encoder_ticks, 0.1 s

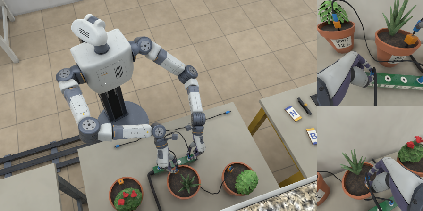R joints 95 7 -104 75 44 -74 147, 723 35 218, 52 39 -76, 60 -80 0, 1, tips 15 36 123, 17 59 125, 6 45 63, -10 43 56, -22 41 51. L joints 42 38 -42 83 58 -46 46, 678 169 83, 8 -62 -78, -99 -12 0, 3, tips 15 -33 124, 17 -58 126, 7 -45 63, -11 -43 56, -22 -42 51. Torso joints 673. Base. Camera 1007 -219 1540, -42 24 -87, 52 85 -1
3128,2126,867,2903,2552,1202,3725,1,15,36,123,17,59,125,6,45,63,-10,43,56,-22,41,51,2527,2476,1568,2995,2710,1528,2570,3,15,-33,124,17,-58,126,7,-45,63,-11,-43,56,-22,-42,51,673,0,0,2048

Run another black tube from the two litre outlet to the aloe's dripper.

3120,2125,864,2901,2544,1205,3731,0,20,63,110,21,31,111,6,45,63,-10,43,56,-21,41,51,2522,2472,1567,2986,2710,1538,2563,0,17,-48,120,19,-43,121,7,-45,63,-11,-44,55,-22,-42,51,673,0,0,2048
